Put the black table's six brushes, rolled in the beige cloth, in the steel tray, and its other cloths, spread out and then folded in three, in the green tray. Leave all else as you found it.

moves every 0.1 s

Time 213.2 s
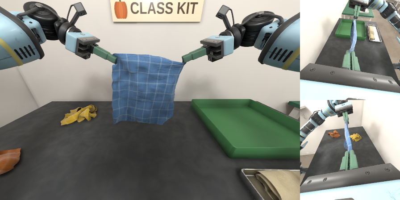C526 R529509350409541508501483599002e600514274 L469509350587549508500517401002e402515277 E500526

R504511539517502493500 L496510539517499500500
R503512532515502493500 L496511532516500500500
R503514523512502494500 L496512522513499500500
R502516509508502495500 L499517510508499502500
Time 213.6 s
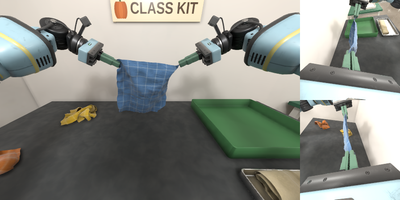C526 R530515362414547519500463593002e590515280 L467514362586547519500537407002e408518282 E500526

R501520499504502495500 L499520499504498503500
R500525492502502495500 L500524492503498504500
R500528489502502496500 L500527488502498504500
R500528484502502496500 L500528484502498504500
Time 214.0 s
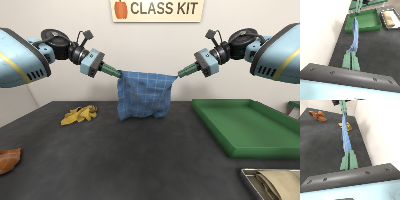C526 R531526358417551523500459591002e600518276 L468525358583551523501541409002e397523278 E500526

R501528480501502495500e528500482 L500527480501498505500e473504484
R500528474501503494500e528501481 L500527474501498506500e472501480
R500528470501503494500e529510482 L500528469502498506500e472501479
R500529468501502494500e527515484 L500528468502498506500
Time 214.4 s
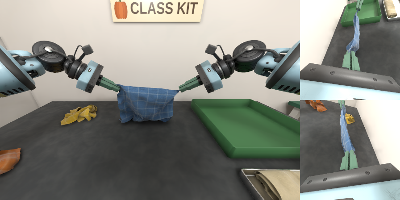C526 R531538346423558528501457590002e613520268 L467538346577557528500543410002e385524270 E500526

R500529468501502494500e524515485 L500529468501498505500
R500529470501502494500e521513485 L501528469501498505500
R500530471501502495500e518512486 L501529470501498505500e483506484
R500530471501502495500e516508486 L500529471501498505500e485510486
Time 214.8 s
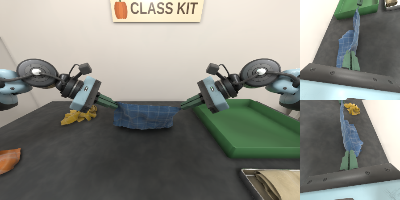C526 R530551333429563532501455590002e622526262 L468550333572562532500545411002e376526262 E500526

R500529471501502495500e514508487 L500529472500498505500e487510488
R500528472501503495500e512510489 L500528472500498505500e488511489
R500529472501503494500 L500528472501497505500e489510489
R500529473501502494500 L500528472501497506500
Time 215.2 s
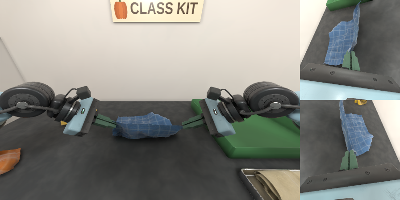C526 R530564320436568536500454589002e628529256 L467563320565567535501546411002e370531257 E500526

R500527473501502495500e507510493 L500527472501498506500
R501527473500503494500e507512495 L501527473501497506500e493508493
R501527474500504494500e504506496 L501527473500497506500e495510496
R500525475500503494495 L500525475500497506500
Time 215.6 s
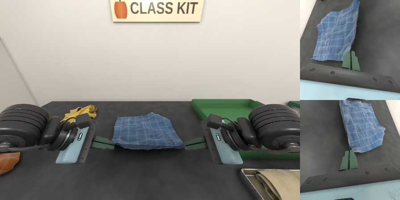C526 R530575308443572539501453588002e631533253 L468575308557572539500547412002e367533253 E500526

R500522476499503494500 L500522477500497506500
R500519479499503494500 L500518479499497506500
R500515482500503494500 L500515481499497505500
R500511486500502495500 L500511485500498504500
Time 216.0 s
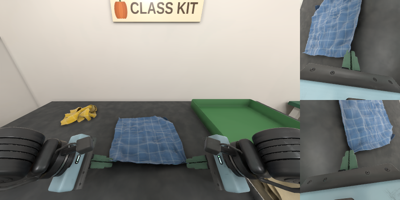C526 R530583299451577541500453588001e631533254 L468582299550577541500547412002e367534254 E500526

R500507489500502497500 L500508489500499503500
R500504494
L500501499500500501500
L500500500
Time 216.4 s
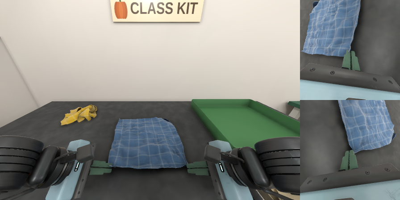C526 R530584297453578542501453588001e630533254 L468584297547578541500547412002e367534255 E500526

hold
E500502
E500519
E500546
E500572
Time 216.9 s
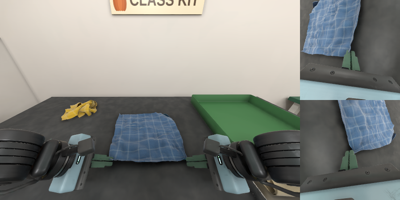C530 R530582297453578542501453588001e630532255 L468582298547578541500547412002e368533255 E500530

E500582
E500570
hold
hold
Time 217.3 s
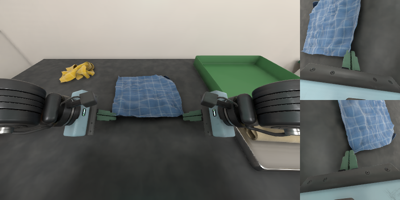C548 R530576300453578542501453588001e630525257 L468575301547578541499547412002e368526258 E500547

hold
hold
hold
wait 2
R500502499499500499510 L500501499499500500510
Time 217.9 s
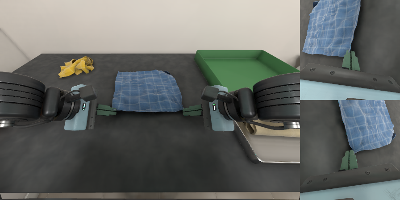C549 R530575300453578542501453588001e630525257 L468575301547578541499547412002e368526259 E500549

R500502498498500499514 L500501498499499501514
R500502497497500499500 L500501497498499501500
R502501497497500499500 L499501497497500501500
R504500498497501499500 L496500498497500501500
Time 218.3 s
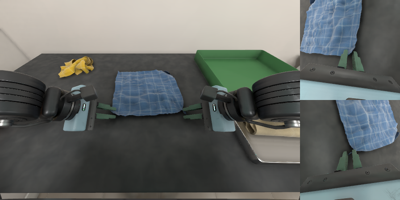C549 R531576299455580539501456590015e630524257 L467576300546580538499543410016e368525259 E500549

R507498499497501499504 L494497499498499501503
R509495500497500498500 L491494500498499501500
R510493500497500498500 L489493500497500502500
R509491500497501499500 L490492500497500502500
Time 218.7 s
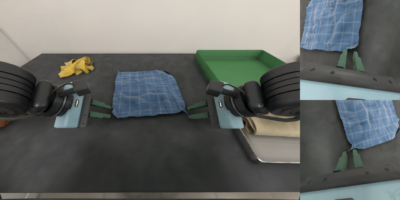C549 R535574299457583536501461592019e631524255 L463573299544583536499540408019e366525256 E500549

R508490500497501499506e503500495 L493491500496499502506
R504488503496501497500e497497503 L496488504496499503500e502496504
R501486508495501496505 L499485508495499504505e507497511
R499482515494501495500e487492516 L500483515494498504500
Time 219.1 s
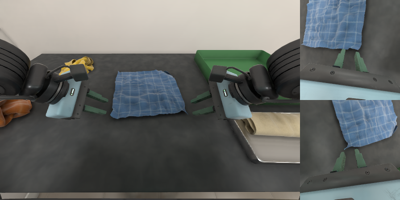C549 R537568301461587531501467594030e630522256 L462567302539587530499533406030e367523258 E500549

R499480520494502495505e484493519 L502481521494498505505
R498480525494502495500 L502480526494499506500
R498480529494501495505 L502480528494498506505
R497483530494501495500 L502484529494498505500
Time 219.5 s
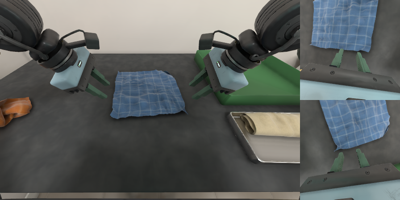C549 R536559313469592523500476597040e623518264 L463559314531592523499524403040e376517266 E500549

R497487530495501495500 L503487531495499504500
R496491532496501495500 L504491533496499504500
R494494536497501495500 L506495536497499505500e526491519
R492496540497501496500 L508497540497499505500
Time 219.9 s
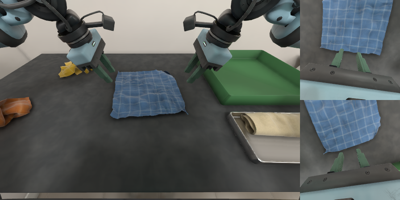C549 R534556328476596517500482598040e611514274 L465555329524596517499518402040e387514275 E500549

R491497543498501496500e465493521 L508496543498499504500
R491497542498501496500 L508498542498499504500
R491497538499501497500 L508498538499499504500
R494499529499501498500 L507498529499499502500
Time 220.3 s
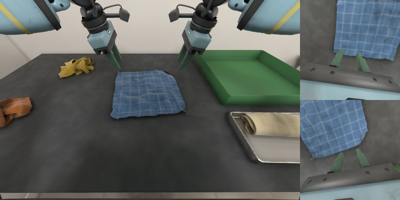C549 R530555345481597514501486599040e596513283 L469554346519597514499514401040e403513284 E500549

R496499519 L505499519500499501500
R498499509500500499500 L502500509
R499499503 L500500503
L500499501500500500500
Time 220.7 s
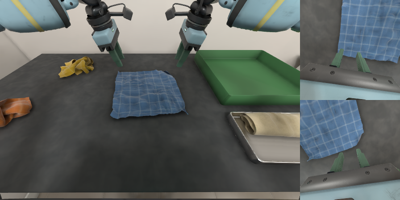C549 R529555349483598513501487599040e590513285 L470554350518597514500514401040e408513287 E500549

hold
hold
R500501501500502500500 L499502501500500501500
R498502503499505499497 L498503503499500502497
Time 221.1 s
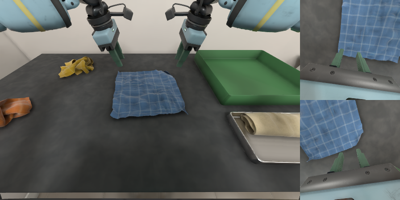C549 R529555349483598513503487599040e590513285 L469554350517598513499514401040e408513287 E500549

R496505506498508498500 L497505506498499502500
R495507509497511498500 L496508509498499502500
R494508511496514497500 L494510511497499504500
R493509512495516497500 L494512513496498505500
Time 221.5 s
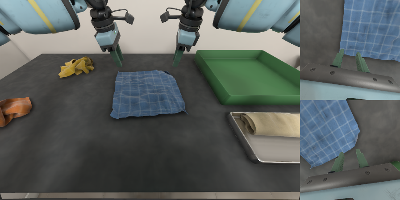C549 R527558354489599510520492598037e583513288 L468558354512599509501509400037e413514289 E500549

R493511513495517497500 L494513514496498505500
R493512514495518497497 L493514514497498504497
R492512514495518496500 L493514513497498504500
R492512513496516496500 L493515513496499505496
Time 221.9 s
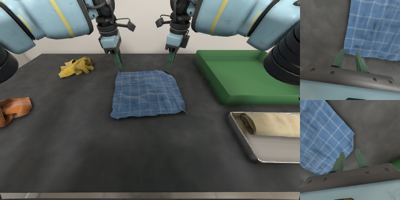C549 R524563359496600504546498589034e568516291 L465564360505600504503504400033e421518292 E500549

R493512511496514497500 L495515512497499504500
R495512509497513498500 L496514509498499503500
R496513506498509498500 L497513507499499503500
R498512504499505499500 L498513505499499502500
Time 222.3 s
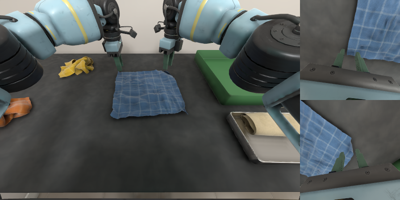C549 R522569363500600500560500580034e554522293 L463570364501600500504500400033e430522294 E500549

R499512503500503500497 L499512502
R500511501500501500500 L500512501
R500512500 L500512500
R500512500 L500511500
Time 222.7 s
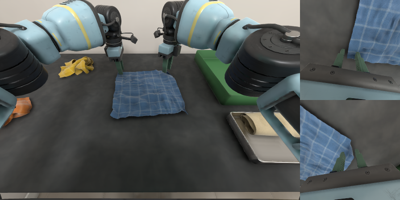C549 R522573363500600500561501579031e553525293 L463575364500600500504500400033e430525295 E500549

R500511500 L500509500
R500510500 L500508500
R501508501 L500507500
R501506501 L500506500
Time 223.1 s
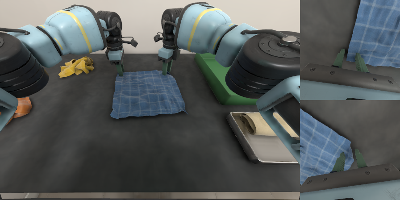C549 R522578363500600500561500579031e554527294 L463578364500600500504500400033e429526295 E500549

R500504500
hold
hold
hold
R500499500500500500496 L500503500500500500494
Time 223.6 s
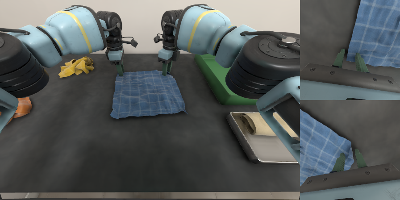C549 R522579363500600500561500579031e555527294 L463578365500600500505500400033e429526295 E500549

hold
hold
hold
R500500501500500500495 L500502501500500500495
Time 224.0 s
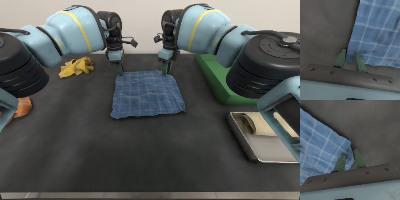C549 R522578363500600500561500579027e555527294 L463578364500600500505500400027e429527295 E500549

hold
R500500501
hold
R500500500500500500495 L500502501500500500495
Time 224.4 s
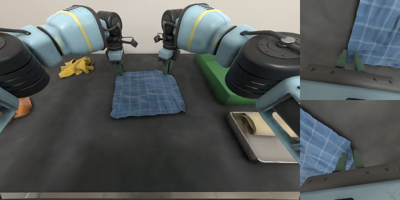C549 R522578363500600500561500579022e554527294 L463578364500600500505500400022e430527295 E500549

R501500501
R501499501500500500495 L500502500500500500494
R500500501
L500502501
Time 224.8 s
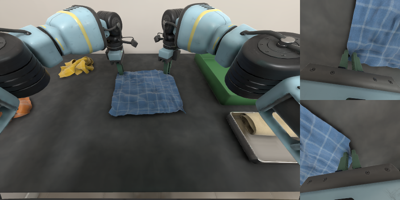C549 R522578364500600500561500579012e554527294 L463578364500600500505500400012e430527295 E500549

hold
hold
R500500500500500500494 L500502500500500500494
R500500501500500500494 L500502501500500500494
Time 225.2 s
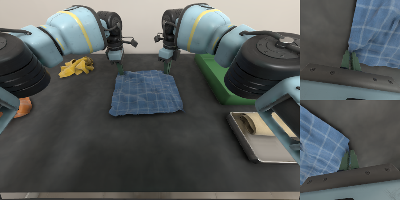C549 R522578364500600500561500579002e554527294 L463578365500600500505500400003e430527295 E500549

R500500501500500500495
hold
hold
hold
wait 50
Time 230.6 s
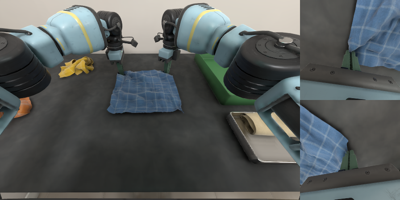C549 R522578364500600500561500579002e554527294 L463578365500600500505500400003e430527295 E500549

R501500502500497500500 L500500501
R502499504500494500500 L500498502
R501499506500492500500 L500497503500500500495
R501499506500491500500 L500496504
